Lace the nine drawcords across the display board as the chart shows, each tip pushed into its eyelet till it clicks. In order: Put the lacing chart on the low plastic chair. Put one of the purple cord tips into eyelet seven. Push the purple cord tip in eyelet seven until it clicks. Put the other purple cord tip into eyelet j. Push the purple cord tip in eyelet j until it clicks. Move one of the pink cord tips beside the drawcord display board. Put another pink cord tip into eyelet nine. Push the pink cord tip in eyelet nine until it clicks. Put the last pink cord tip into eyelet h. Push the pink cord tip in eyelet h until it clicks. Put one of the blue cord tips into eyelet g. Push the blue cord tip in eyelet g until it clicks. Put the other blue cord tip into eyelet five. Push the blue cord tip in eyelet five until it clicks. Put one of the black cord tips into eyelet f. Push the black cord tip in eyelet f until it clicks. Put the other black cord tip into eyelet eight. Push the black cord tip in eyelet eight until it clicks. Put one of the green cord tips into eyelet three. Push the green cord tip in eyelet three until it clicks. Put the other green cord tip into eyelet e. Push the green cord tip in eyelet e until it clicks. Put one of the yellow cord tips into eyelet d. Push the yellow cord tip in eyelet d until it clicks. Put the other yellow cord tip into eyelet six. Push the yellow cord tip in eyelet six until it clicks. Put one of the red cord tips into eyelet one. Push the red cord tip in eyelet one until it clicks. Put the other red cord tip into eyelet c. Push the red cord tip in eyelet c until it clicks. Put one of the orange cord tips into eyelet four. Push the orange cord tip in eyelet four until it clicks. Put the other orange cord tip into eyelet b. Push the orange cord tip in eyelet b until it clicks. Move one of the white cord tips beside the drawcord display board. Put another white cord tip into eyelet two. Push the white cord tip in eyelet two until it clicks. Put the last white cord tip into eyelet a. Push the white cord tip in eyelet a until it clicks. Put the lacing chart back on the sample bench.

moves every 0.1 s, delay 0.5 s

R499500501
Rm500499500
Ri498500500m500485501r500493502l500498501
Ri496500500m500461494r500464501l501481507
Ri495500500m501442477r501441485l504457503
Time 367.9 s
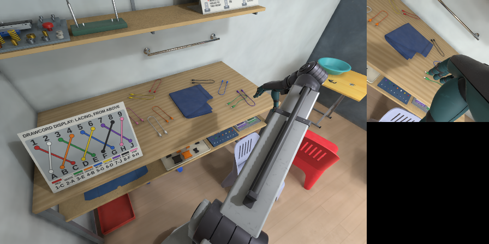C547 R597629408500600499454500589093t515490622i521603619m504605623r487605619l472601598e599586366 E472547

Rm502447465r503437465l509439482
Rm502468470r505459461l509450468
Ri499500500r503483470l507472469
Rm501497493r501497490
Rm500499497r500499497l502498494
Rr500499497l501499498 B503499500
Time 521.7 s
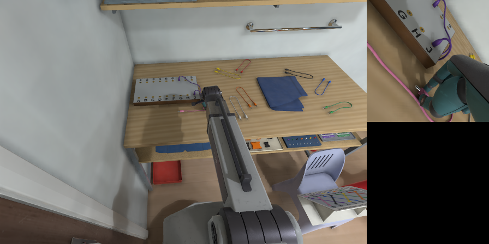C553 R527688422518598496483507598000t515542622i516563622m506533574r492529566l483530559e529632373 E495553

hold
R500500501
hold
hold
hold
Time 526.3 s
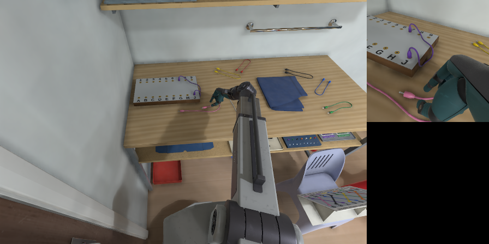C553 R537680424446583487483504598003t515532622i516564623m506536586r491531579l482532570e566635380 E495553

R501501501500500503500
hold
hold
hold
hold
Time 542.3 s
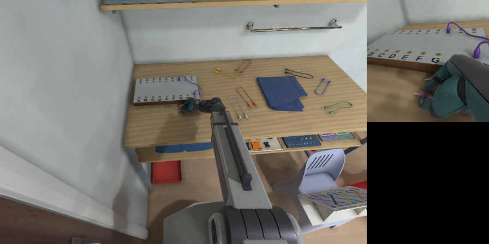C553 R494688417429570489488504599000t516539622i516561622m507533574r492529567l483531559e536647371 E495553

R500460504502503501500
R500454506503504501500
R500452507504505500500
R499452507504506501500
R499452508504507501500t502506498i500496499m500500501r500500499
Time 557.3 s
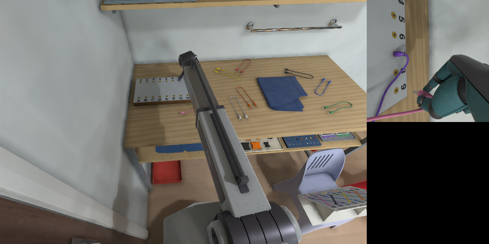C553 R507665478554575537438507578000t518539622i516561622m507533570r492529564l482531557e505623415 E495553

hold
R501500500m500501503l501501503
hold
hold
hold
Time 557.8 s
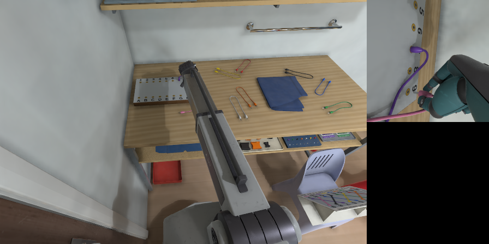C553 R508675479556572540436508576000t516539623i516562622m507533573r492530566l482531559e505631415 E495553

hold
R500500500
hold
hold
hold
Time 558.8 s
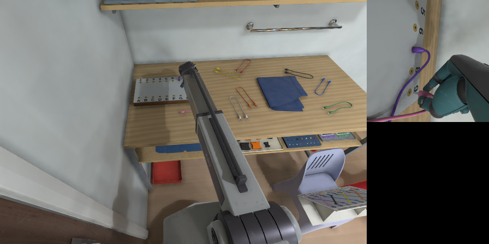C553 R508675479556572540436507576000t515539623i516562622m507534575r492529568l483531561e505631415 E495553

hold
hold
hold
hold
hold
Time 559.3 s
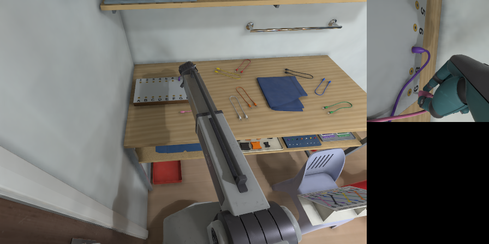C553 R508675479556572540436507576000t515539623i516562622m507534575r492529568l483531561e505631415 E495553

hold
hold
R503500500503500503500
R505502499505500505500
R504504500504500504500
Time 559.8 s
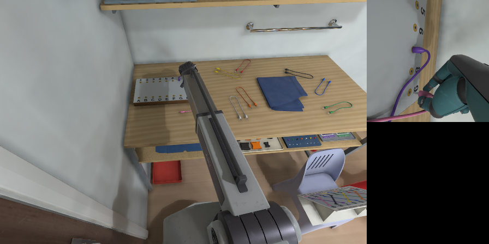C553 R508675479556572540436507576000t515539623i516562622m507534575r492529568l483531561e505631415 E495553

R502505501
R501504500
R501503500
R501503500
R501503500
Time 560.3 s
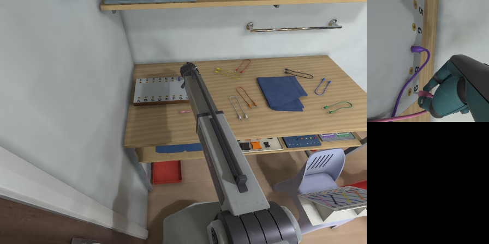C553 R509676479553573544436501576000t515539623i516562622m507534575r492529568l483531561e508633413 E495553

hold
hold
R501502501t501509496i501492498l501500501
R501503501t501511495i501490498m500499499r500500497l501500499
R502503500t502512495i502489497m500499497l501500498
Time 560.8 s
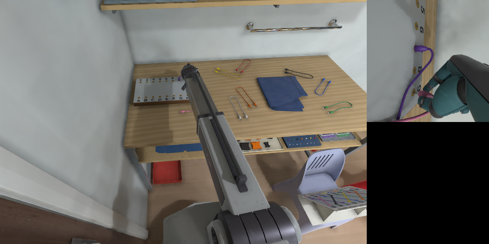C553 R509678479552573544435500576000t515539623i516562622m507534575r492529568l483531561e508635413 E495553

R502503500t502514494i502486496m500499496r500500496l501500497
R501503500t503515494i503483496r500500496
R501503500t503517493i503481495m500500497l501500498
R501503500t503519492i503479494
R502503501t503522490i503478493
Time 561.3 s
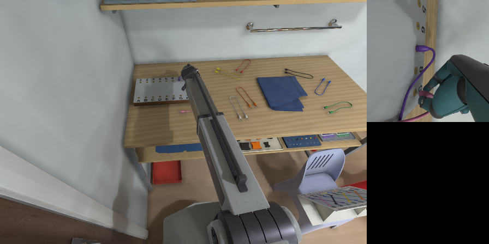C553 R509678479552573544435500576000t515540622i516562622m507533575r492529568l483531561e508635413 E495553

hold
Ri503480493
R501502500
hold
Rt504526487i504477492
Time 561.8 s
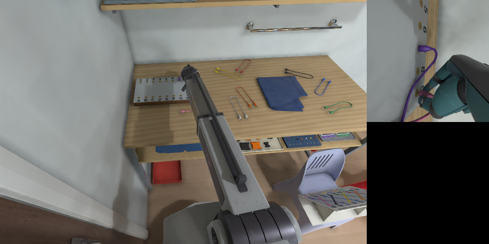C553 R509679479552573544435500576000t515539622i516561622m507533571r493529564l483531557e508636413 E495553

R502500500t504528486i505475491
R502499500t503522490i503480494
Rt501507497i500493498
Rt500499500i500501500r500500501l500500501
Rr500500501l500500501
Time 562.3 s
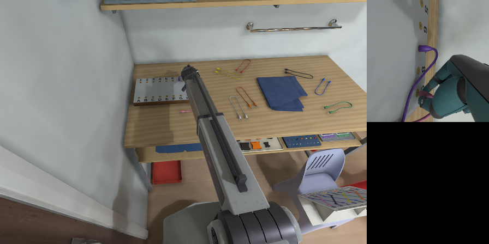C553 R509679479552573544435500576000t515539622i516560622m507533570r493529564l483531557e508636413 E495553

Rt500499500r500500499l501500500
Rt500499500i500499500r500500499l500500499
Rt499497500i499502501
R500497501t499492500i499504501m500500504r499500503l500500503
R500495501500500499500t499493499i499504500m500501506l500500505
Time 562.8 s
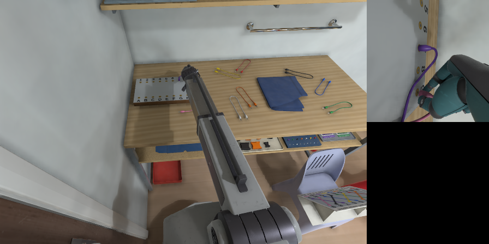C553 R509679478552573544435500576000t516538623i516563622m507533570r493529565l483531558e508636413 E495553

R500494500501500499500t500496499i500502500m499502511r499501509l500501510
R501495500i500499500m500501506l500501506
R501497500i500497500m500500507
Rm500501506r500501503l500501502
Rt500501500i500501500m499502507r500501505l500501506
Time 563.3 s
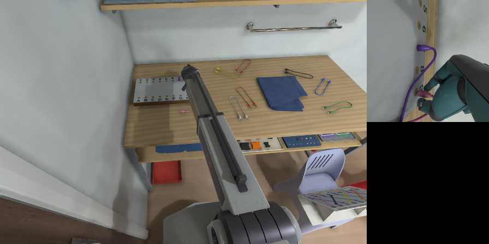C553 R509678479553572544435501576003t515532622i515566623m507533573r492529567l482531559e508635413 E495553

Rt500504501i500498500
Rt500504500i501495499
Rt500504500i501495499
Rt500505500
Ri500502500
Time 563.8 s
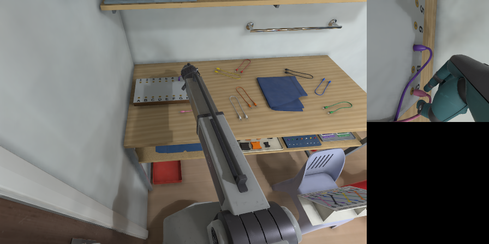C553 R509676479553572545435500576003t515531622i515565623m506535585r492530575l482532567e508634412 E495553

Rt500504500i499503501
Rt500504500i499504501
Rt500505500
Ri500499500
Rt500505499i501496499
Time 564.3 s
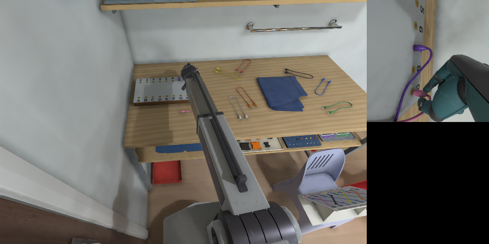C553 R509677479553572545436500576000t515537622i516561622m506536587r492531579l482532571e508634412 E495553

Ri501495499
Ri500498500
Rt500506497i500501500m500499499r500500499
Rt501513494i501494499m501498496r500499497l501500497
Rt501513494i501491498r500499496l502499496
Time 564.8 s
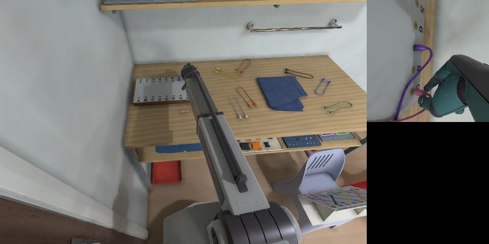C553 R509676479553572545436500576000t516540623i516563622m506537588r492531579l482532571e508634412 E495553

Rt500513495i501489497m501498496r500499496
Rm500498496r500499496l502499496
R501500500t500513495i502489497m500498496r500499496l501499496
Rt500514495m500498496r500499496l501499496
R501501500i502489497m500498496r500499496l501499496
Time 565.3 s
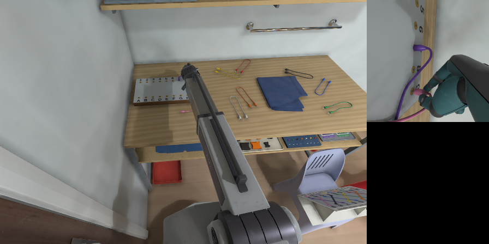C553 R509676479553572545436500576000t516543621i516563622m506537586r492530576l482532568e508634412 E495553

Rt501515494i502488497m500498496r500499496l501500496
R501502500i502487497r500499496
R501503500t501518492i502484496m501498496r500499496
R502504500t502520490i503481494m501498496r500500496l500500498
R502504501t503526488i504478493
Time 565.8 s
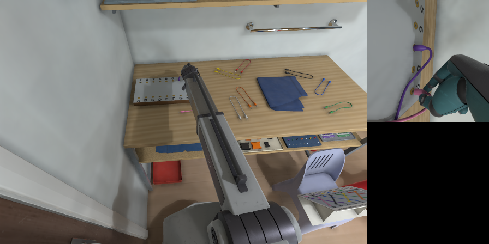C553 R509676478553572545436500576000t516543622i516562622m506537585r492529571l484530562e508634412 E495553

R502505501t503528486i504476491m500498496r500500497l500501499
R501506500t503529485i503474490r500500497
R502507500i501474490m500498496l500501500
R502507500
R503508500
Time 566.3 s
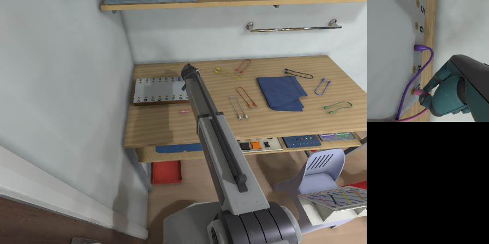C553 R510677478553572545435500576000t516543622i517561622m506537583r492528567l484530558e508635412 E495553

R503508501m501499496r499501498
R502506501
hold
hold
R502502501m500499497
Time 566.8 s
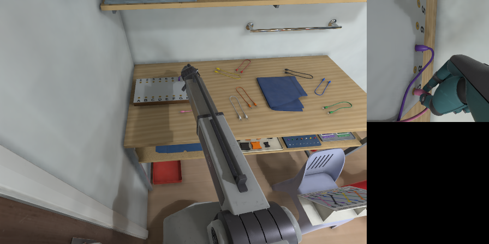C553 R510678478553572545435499576000t515544622i516561622m506537582r492528565l483531557e508636412 E495553

R502500501t504519491i503480494m500499498r500500502l501500503
Rt502501497i501493498m500498500r500501507l501499507
R502500500t500488500i499501500m500498505r499502512l500501509
R500495498t500487500i500503501l499501511
R498489496t500486500i500502500
R496483492498501502500t500494500i500501500r500501503l499501506
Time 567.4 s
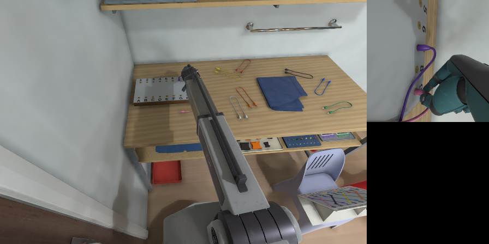C553 R510678478553572545435500576000t515544622i516562622m506538582r492529565l483531557e508636412 E495553

R495480487495502505500t500499500l500501502
R496482483493504509500l500501502
R499487480491505512500
R501491479490506513500
R502494478489506514500
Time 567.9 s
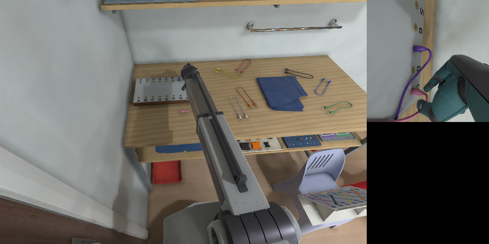C553 R509674476553573544436500577005t515530622i516564622m506536586r491531578l482532569e507631410 E495553

R503496479489507515500
R503498480490507515500
R504499480490506515500
R505500480490506515500
R504500480491507515500
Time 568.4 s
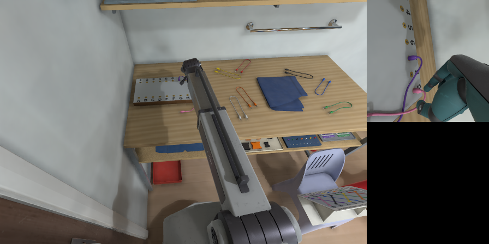C553 R507668464538589526444500583004t515531622i516564622m506536586r491531579l482532570e511620406 E495553

R505501480492507516500
R505501480492506516500
R505501480492506516500
R505501480492507516500
R505502479493507516500
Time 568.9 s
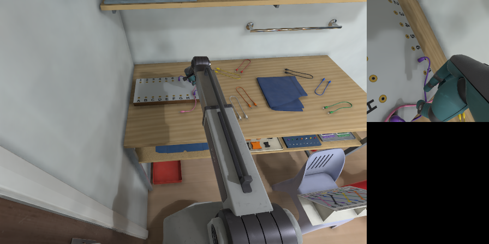C553 R508667452513599506454501589004t515531622i516564622m506536586r491531579l482532570e520616401 E495553

R505502479494506516500
R505503479494506517500
R505503479494507517500
R504504479494507517500
R503505479495506517500
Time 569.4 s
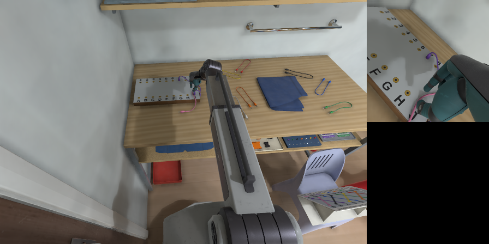C553 R509668440483598492466502594004t515531622i516564622m506536586r491531579l482532570e531618394 E495553

R503507478495506517500
R502509479496506516500
R501512480497506515500
R497516483497505513500
R495520488498504509500
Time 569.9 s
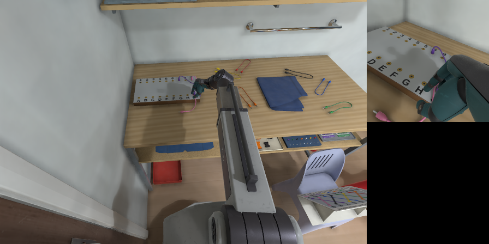C553 R510670428451586487477502597004t515531622i516564622m506536586r491531579l482532570e542625383 E495553

R495518494499502505500
R495514498
R497508500
hold
hold
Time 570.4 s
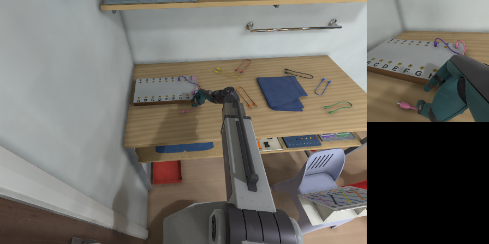C553 R508676417430570489487503599004t515531622i516564622m506536586r491531579l482532570e547637372 E495553

R495502500
R488506500
R481509499500499499500
R478512499
R482513499
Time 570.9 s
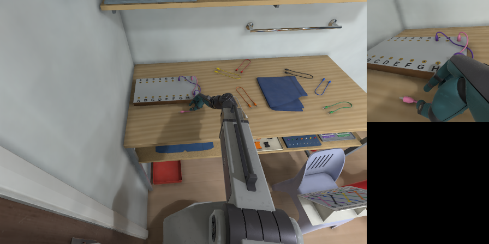C553 R506680417429569489487503599004t515531622i516564622m506536586r491531579l482532570e546641371 E495553

R487512499
R493509500
R497506500
R499503500
hold
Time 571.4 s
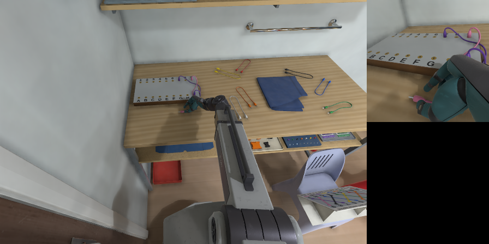C553 R497685416430570488486503599004t515531622i516564622m506536586r491531579l482532570e538645371 E495553

hold
hold
hold
R501501501
Rl501500501
